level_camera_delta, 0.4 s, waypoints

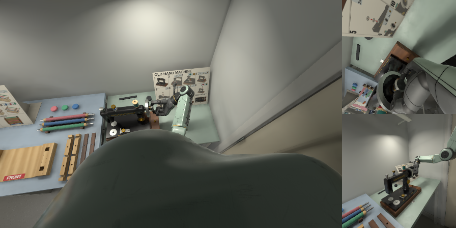R -134 774 449, -99 1 -14, 3 99 -16, 20, tips 22 29 129, 23 82 130, 8 54 76, -13 51 67. Base. Camera 982, 0 88 47, 100 0 0

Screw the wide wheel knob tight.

R501501501520500504502t500499500i500501500m500500500r500500500 B500500500
